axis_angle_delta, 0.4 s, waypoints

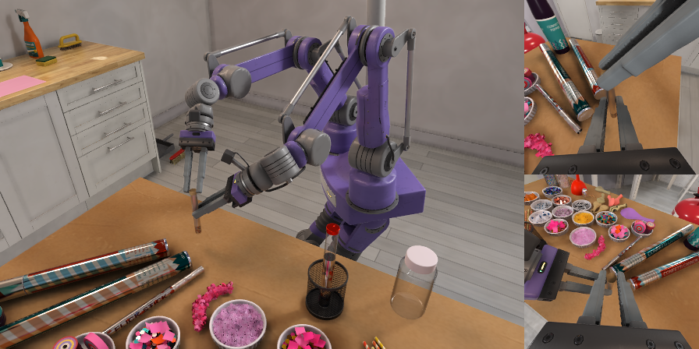R 487 401 181, 14 72 -68, 98 -19 1, 19. L 480 405 114, 82 -12 -56, -15 -99 0, 15. Camera 401 1168 712, -9 -83 -55, -99 11 -1

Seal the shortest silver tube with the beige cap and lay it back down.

right position: 0.0 0.1 -0.5; rotation: -0.98 0.21 0.00 9.2; gripper: 0.0
left position: 0.0 -0.1 0.0; rotation: 0.56 0.11 -0.82 0.5; gripper: 0.0
